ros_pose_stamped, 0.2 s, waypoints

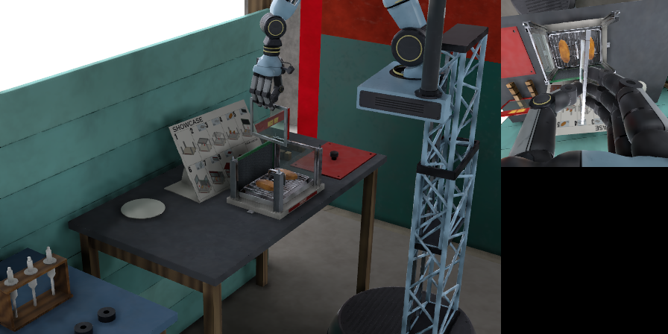R 516 217 368, 2 8 -100, 26 96 8, 0, tips 0 -13 176, 30 10 178, 0 10 178, -30 10 178. Base. Camera -717 2552 1275, 45 -80 -40, -87 -49 0
pose: {position: {x: 0.5162, y: 0.2167, z: 0.3679}, orientation: {x: 0.132, y: 0.991, z: 0.039, w: 0.003}}
gripper: {position: 0.0000}
thumb: {thumb_x: 0.0000, thumb_y: -0.0131, thumb_z: 0.1755}
index: {index_x: 0.0303, index_y: 0.0103, index_z: 0.1776}
middle: {middle_x: 0.0000, middle_y: 0.0102, middle_z: 0.1777}
ring: {ring_x: -0.0303, ring_y: 0.0101, ring_z: 0.1777}
base: {forward: 0.0000, left: 0.0000, turn_left: 0.000}

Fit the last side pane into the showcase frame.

pose: {position: {x: 0.5086, y: 0.2757, z: 0.3637}, orientation: {x: 0.071, y: 0.997, z: 0.041, w: 0.004}}
thumb: {thumb_x: 0.0000, thumb_y: 0.0101, thumb_z: 0.1637}
index: {index_x: 0.0303, index_y: -0.0021, index_z: 0.1724}
middle: {middle_x: 0.0000, middle_y: -0.0021, middle_z: 0.1725}
ring: {ring_x: -0.0303, ring_y: -0.0021, ring_z: 0.1726}
base: {forward: -0.0002, left: 0.0000, turn_left: 0.000}
